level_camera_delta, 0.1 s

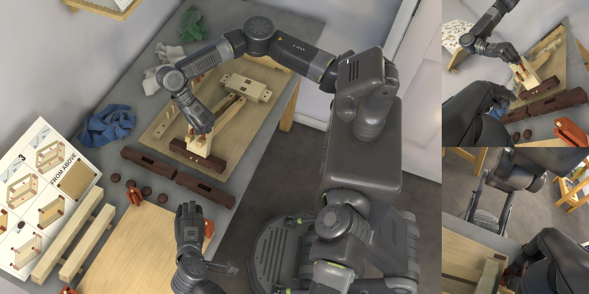R -84 1034 761, -1 100 8, 79 6 -61, 0, tips 15 36 124, 17 53 126, 7 45 63, -10 43 56, -22 42 51. L -106 1032 422, -14 89 43, -5 42 -90, 92, tips 15 7 124, 21 -100 125, 5 -100 125, -12 -101 122, -27 -99 105. Base. Camera 1223, -3 83 55, 100 3 0

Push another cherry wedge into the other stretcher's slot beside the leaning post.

R495503503494496491500t501511497i502488496m500499501r500500500l500500500 L500500500500500500501t500500500m500500500r500500500l500498499 B500500500
